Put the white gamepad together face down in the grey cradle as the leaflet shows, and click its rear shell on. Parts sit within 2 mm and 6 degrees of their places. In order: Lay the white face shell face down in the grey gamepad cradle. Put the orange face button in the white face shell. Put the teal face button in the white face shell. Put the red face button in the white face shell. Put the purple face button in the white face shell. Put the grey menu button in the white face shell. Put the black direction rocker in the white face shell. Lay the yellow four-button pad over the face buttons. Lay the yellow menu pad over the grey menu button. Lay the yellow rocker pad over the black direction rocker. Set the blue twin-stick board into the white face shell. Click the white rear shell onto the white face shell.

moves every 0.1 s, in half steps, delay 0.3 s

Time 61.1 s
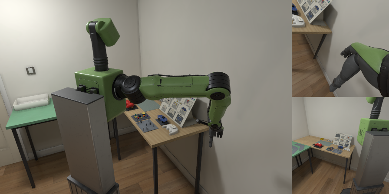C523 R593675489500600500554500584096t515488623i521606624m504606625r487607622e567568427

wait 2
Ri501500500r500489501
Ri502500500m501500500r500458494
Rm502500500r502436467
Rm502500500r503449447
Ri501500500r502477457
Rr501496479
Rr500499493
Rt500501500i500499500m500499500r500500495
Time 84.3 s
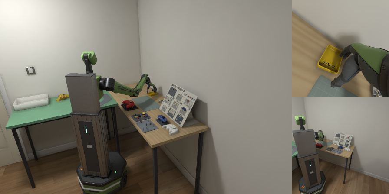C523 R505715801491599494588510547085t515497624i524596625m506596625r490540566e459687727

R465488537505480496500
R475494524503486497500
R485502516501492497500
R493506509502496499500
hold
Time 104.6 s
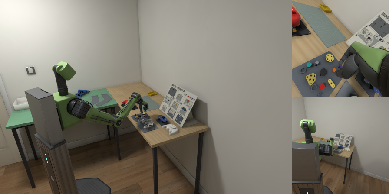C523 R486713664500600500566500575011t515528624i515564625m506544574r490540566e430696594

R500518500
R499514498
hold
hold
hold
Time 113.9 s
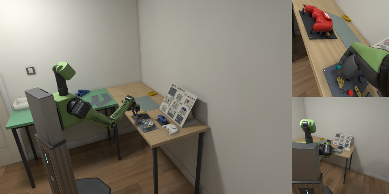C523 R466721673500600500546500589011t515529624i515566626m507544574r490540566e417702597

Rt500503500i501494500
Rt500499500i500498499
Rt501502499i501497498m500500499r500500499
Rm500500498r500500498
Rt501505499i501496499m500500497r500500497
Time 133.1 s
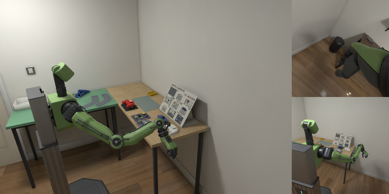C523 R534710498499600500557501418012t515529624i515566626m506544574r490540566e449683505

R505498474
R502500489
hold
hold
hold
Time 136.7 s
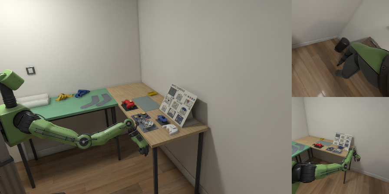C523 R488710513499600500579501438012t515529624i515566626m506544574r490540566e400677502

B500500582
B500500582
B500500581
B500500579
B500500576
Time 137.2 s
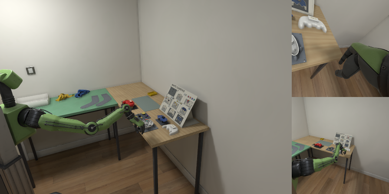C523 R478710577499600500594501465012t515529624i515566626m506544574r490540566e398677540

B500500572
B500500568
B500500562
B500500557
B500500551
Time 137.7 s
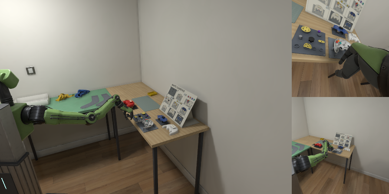C523 R454710629499600500600501491012t515529624i515566626m506544574r490540566e385677574

B500500544
R502498499 B500500536
B500500528
R502500499 B500500520
R502500499 B500500513
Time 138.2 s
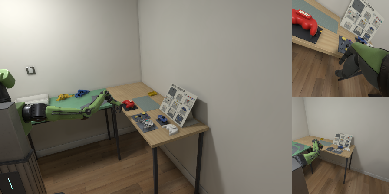C523 R422710667500600500599500515012t515529624i515566626m506544574r490540566e371677595

R502500499 B501500504
B505500496
B513500487
B523500479
R501502504 B532499472
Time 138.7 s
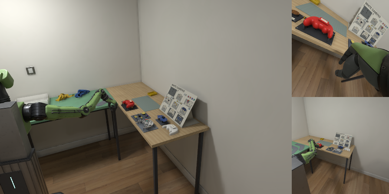C523 R412710677500600500598500522012t515529624i515566626m506544574r490540566e365676602

B540499465
R502500499 B546499460
B553498454
B558497448
B562497445
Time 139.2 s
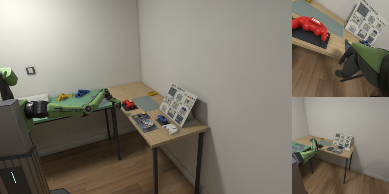C523 R423710678500600500599500513012t515529624i515566626m506544574r490540566e369676607

R502502499500500500500 B566497444
B568496442
B569496440
B568496442
B567496443
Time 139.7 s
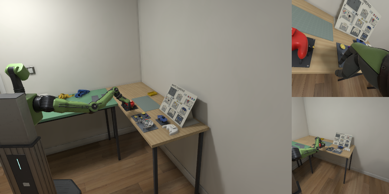C523 R447710678500600500600500493012t515529624i515566626m506544574r490540566e381676619

B564497445
B560497449
B554497453
B549498458
B542498466
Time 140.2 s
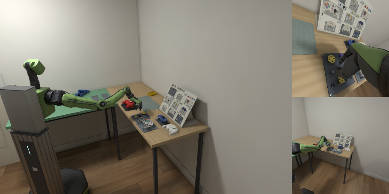C523 R475710673500600500596500471011t515529624i515566626m506544574r490540566e397676630

R498498501 B534499471
R498498501 B525499478
B517499486
R496498501 B508499493
hold
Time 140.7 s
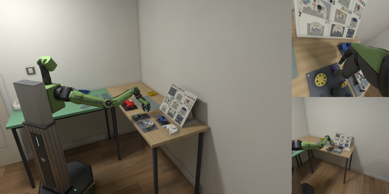C523 R493710666499600500590500457011t515529624i515566626m506544574r490540566e410676635

R497498499
hold
hold
hold
hold
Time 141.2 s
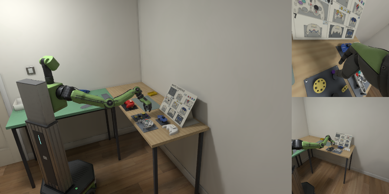C523 R496710665500600500589500455012t515529624i515566626m506544574r490540566e412676637

R496508501
R496520501500502500500
R494532502
R494538502499502498500
R496534501
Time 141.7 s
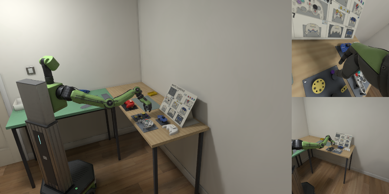C523 R496711665500600500589500454011t515529624i515566626m506544574r490540566e412677636

R500526500
R500518500
R499512503
R499506503
R500502500
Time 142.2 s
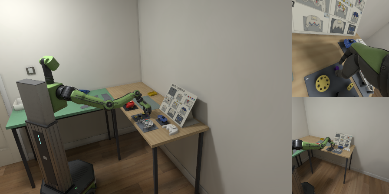C523 R495720665500600500588500453011t515529624i515566626m506544574r490540566e410680636

R500500500500500500500
hold
Rt500504500i500495500
Rt500505500i500494500
Ri500494500
Rt500504500i501494500
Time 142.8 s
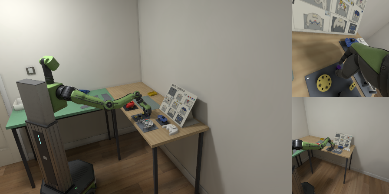C523 R495721665500600500589500453011t515529624i515566626m506544574r490540566e410681636

R499500498t500504500i501494500
Rt500502499i500496499
Ri500497498m500500498r500500499
Rr500500498
Rt501503499m500500497r500500497
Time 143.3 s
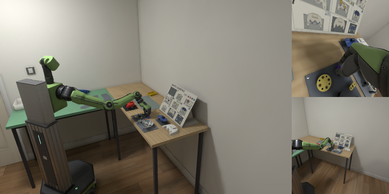C523 R495721665500600500588500453003t515533625i516559627m506544574r490540566e410681636

hold
hold
hold
hold
hold
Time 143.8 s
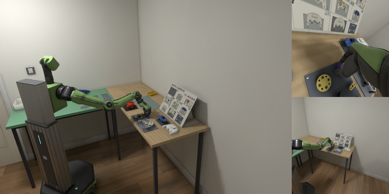C523 R495721665500600500588500453004t515532624i516558625m506544571r490540563e410681636

hold
R498494501
R499480503e501482502
R499464503e501464502
R498456501e501456502
R498460501e500458500
R500468500e500464500
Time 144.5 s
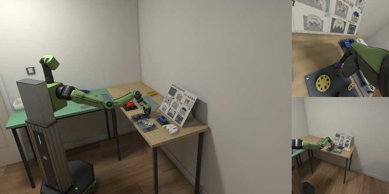C523 R495718665500600500588500453004t515532624i516558625m506544571r490540563e410680636

hold
hold
hold
hold
hold
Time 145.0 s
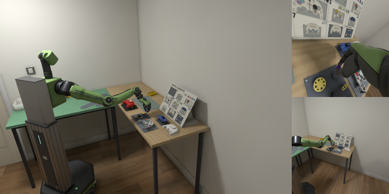C523 R495711665500600500589500453004t515532624i516558625m506544571r490540563e410670636

R498498494500502500500
R498498488500506500500
R497498480500512500500
R498498471500518500500
R495498463500522500500
R493500460500526500500
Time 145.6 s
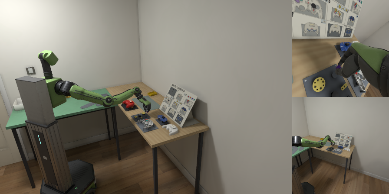C523 R494711664500600500587500452004t515532624i516558625m506544571r490540563e410670636

R492500456500530500500
R493500452500532500500
R492498450500534500500
R492498450500534500500
R491500452498534501500
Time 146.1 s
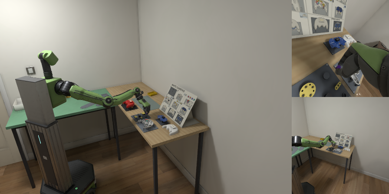C523 R493710654500600500575500433004t515532624i516558625m506544571r490540563e411670632

R491500454500532500500
R493500458500530500500
R494502462500528500500
R494504468500522500500
R495506474500516500500
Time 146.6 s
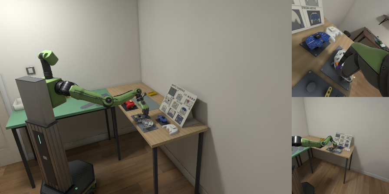C523 R491710642500600500552500415004t515532624i516558625m506544571r490540563e412668629

R495510487500510500500
R496514495
R497510499
hold
R500500500500500500500
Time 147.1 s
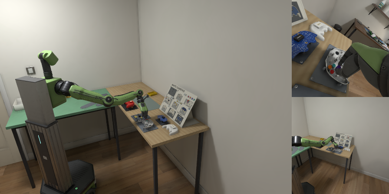C523 R490712633500600500532500405004t515532624i516558625m506544571r490540563e413666628

hold
R500500500
R500502500
R498504501
R497506503501500502500
R499506503
R500506500
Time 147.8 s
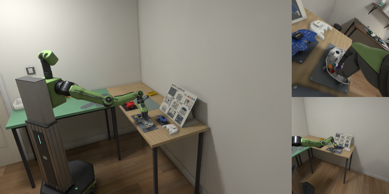C523 R490714633500600500532500405004t515532624i516558625m506544571r490540563e413666628

R499506498
hold
R498502501
hold
hold
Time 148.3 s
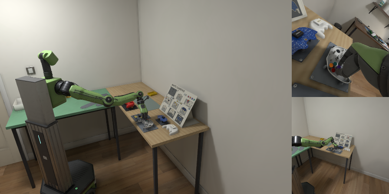C523 R490715633499600500532500405004t515532624i516558625m506544571r490540563e413667629

hold
hold
hold
R501498497
hold
hold
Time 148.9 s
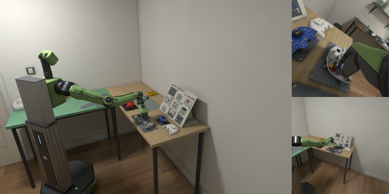C523 R490716633499600500532500405004t515532624i516558625m506544571r490540563e412667629

hold
Rt500502500i500499500
Rt500499500i500499500
Rt500498500i500501500
Rt500497500i500503500
